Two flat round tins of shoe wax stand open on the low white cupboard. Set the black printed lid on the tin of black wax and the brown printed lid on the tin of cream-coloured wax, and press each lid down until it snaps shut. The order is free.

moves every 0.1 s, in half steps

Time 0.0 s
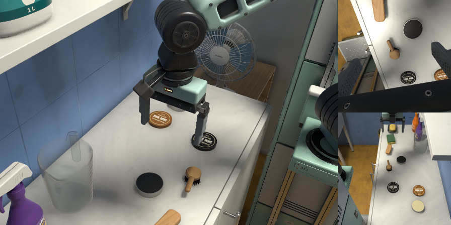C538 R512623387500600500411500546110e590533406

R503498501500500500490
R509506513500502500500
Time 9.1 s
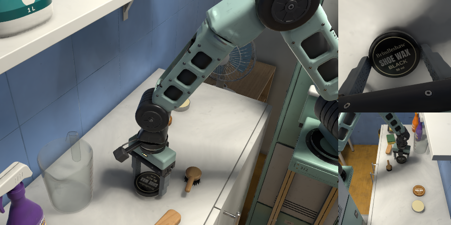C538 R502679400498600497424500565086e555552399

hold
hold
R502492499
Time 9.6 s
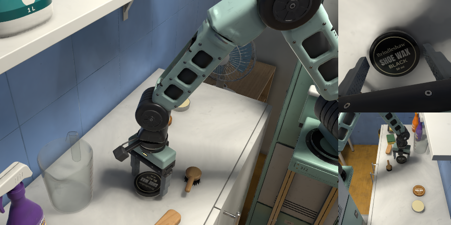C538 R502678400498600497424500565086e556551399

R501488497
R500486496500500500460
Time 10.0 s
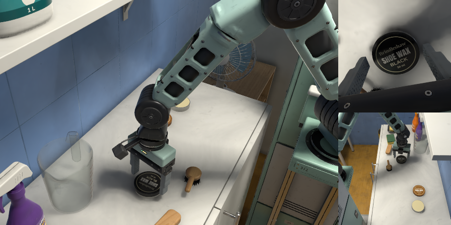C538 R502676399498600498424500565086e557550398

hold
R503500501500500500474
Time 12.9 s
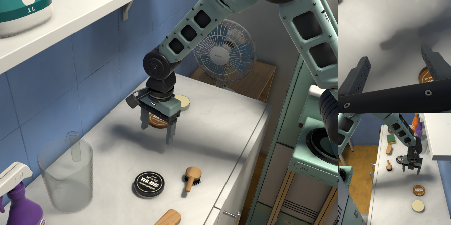C538 R506671441498600497424500564094e559548421

R512500616
R512500610
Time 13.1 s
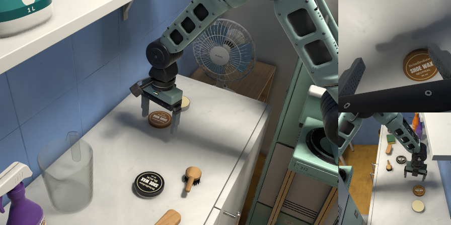C538 R507671454498600497424500564100e559549428

R509498591
R507500565
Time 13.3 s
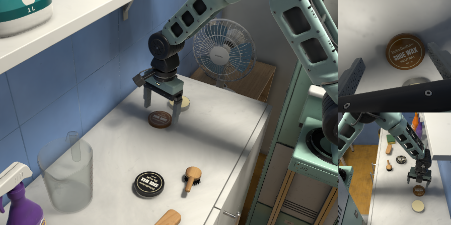C538 R508671464498600497424501564100e559551433

R505498533
R503498512
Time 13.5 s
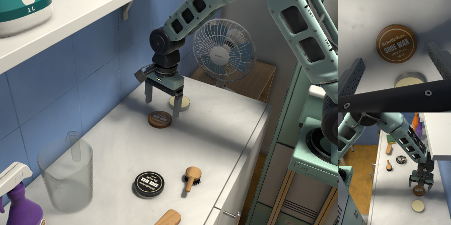C538 R508671468498600497424500564100e559552435

hold
hold
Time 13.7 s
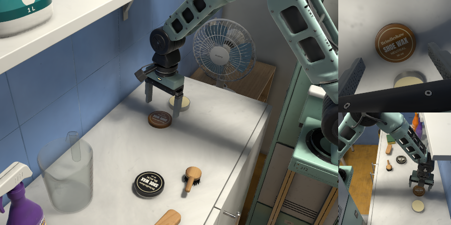C538 R508671469498600497424500564100e559552435

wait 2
R501500497
hold
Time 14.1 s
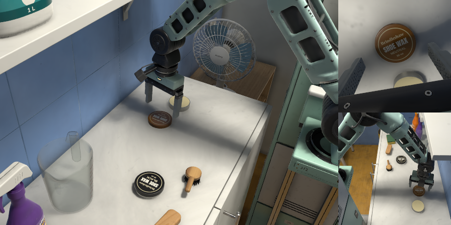C538 R508671469498600497424500564100e559552435

R501500497
hold
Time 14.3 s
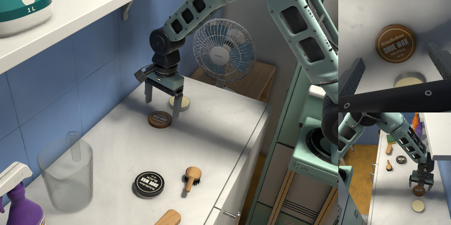C538 R508671468498600497424500564100e558552435

R502498499
hold
R502506499
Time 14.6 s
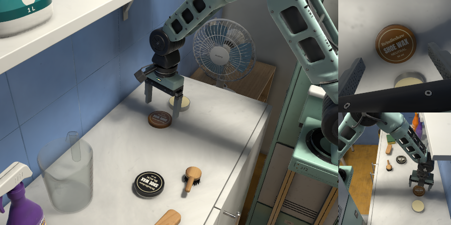C538 R508671468498600497424500564100e558552435

R500524500
R500538500
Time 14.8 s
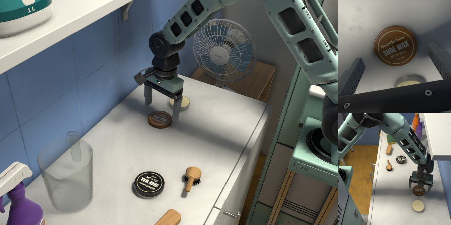C538 R508675468498600497424500565100e557553436

R502542499
R502534499
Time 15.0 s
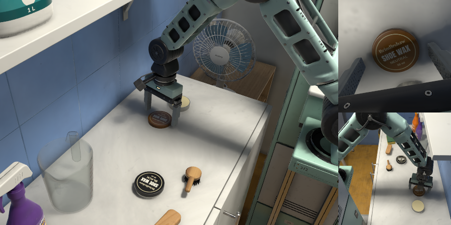C538 R508679468498600497424500564100e555555437

R502524499
R502514499
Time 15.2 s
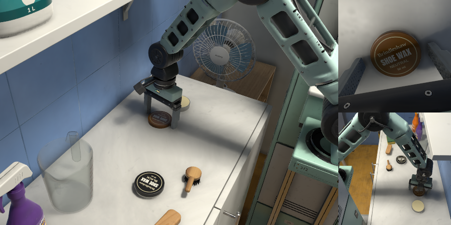C538 R508682468498600497423500564100e554557438

hold
hold
R500498500500500500460
